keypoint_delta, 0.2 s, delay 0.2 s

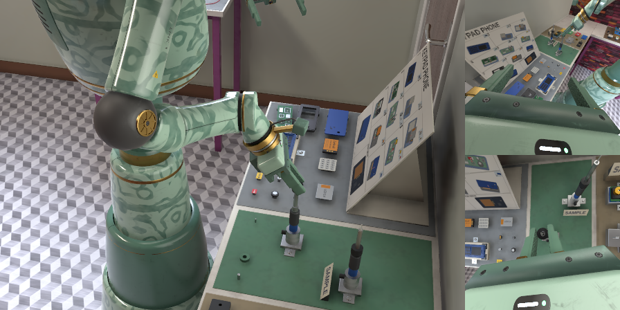R 134 783 925, 56 83 -1, -2 0 -100, 21. L 125 646 1432, 28 41 -87, -96 13 -25, 110. Base. Camera 952, 0 61 79, 100 0 0

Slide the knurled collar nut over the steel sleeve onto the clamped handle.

R499501502499500491500500507 L500500500 B500500500
